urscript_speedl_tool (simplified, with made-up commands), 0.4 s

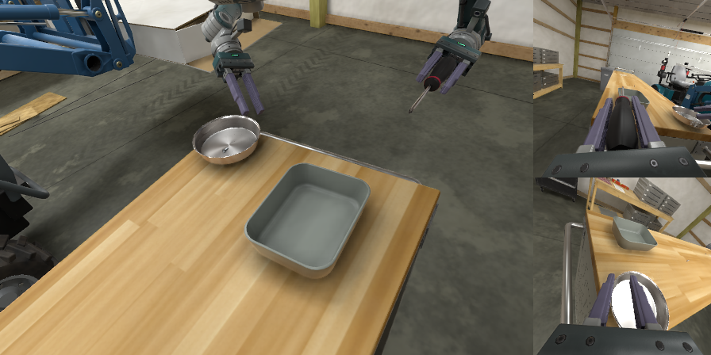R -82 364 595, 30 50 -81, -78 -37 -51, 27. L 262 313 530, -61 -3 -79, -75 -29 59, 34. Camera 1395, -9 69 72, 99 14 0

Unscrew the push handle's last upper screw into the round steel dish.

right: speedl(in_tool([0.000, 0.000, 0.003, -0.01, 0.01, 0.02]), a=5)
right: rq_move(167)
left: speedl(in_tool([0.002, -0.018, -0.028, 0.08, -0.02, 0.08]), a=5)
left: rq_move(255)
